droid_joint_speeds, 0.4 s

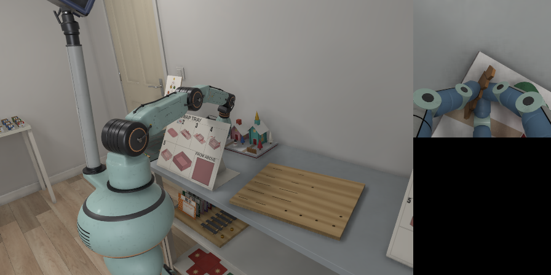R joints -16 74 33 13 67 6, 658 257 44, -4 24 -97, 100 8 -2, 0, tips 0 -10 146, 5 4 146, -6 4 146. Torso joints 306. Base. Camera -400 -899 701, 59 72 -38, 74 -66 -10

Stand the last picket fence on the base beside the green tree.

[0.00, 0.03, -0.03, 0.00, -0.01, 0.00, 1.00, 0.000, 0.000, 0.000, 0.000, 0.000, 0.000, 0.000, 0.000, 0.000, 0.000, 0.000, 0.000, 0.000]
